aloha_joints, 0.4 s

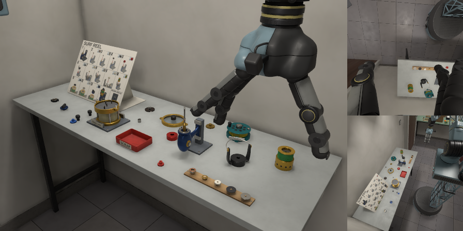R joints 80 52 16 95 -22 37 -142, 319 -664 368, 0 0 -100, 0 100 0, 152, tips 0 -93 176, 30 123 159, 0 90 178, -30 123 159. Torso joints 873. Base. Camera -140 -830 619, 70 56 -44, 63 -78 0
[1.401, 0.902, 0.286, 1.651, -0.379, 0.644, -2.483, 1.00, 0.000, -0.093, 0.176, 0.030, 0.123, 0.159, 0.000, 0.090, 0.178, -0.030, 0.123, 0.159, 0.873, 0.000, 0.000, 0.000]

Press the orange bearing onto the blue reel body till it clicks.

[1.392, 0.906, 0.283, 1.644, -0.380, 0.648, -2.477, 1.00, 0.000, -0.092, 0.176, 0.030, 0.126, 0.156, 0.000, 0.090, 0.178, -0.030, 0.126, 0.156, 0.873, 0.019, 0.000, 0.000]
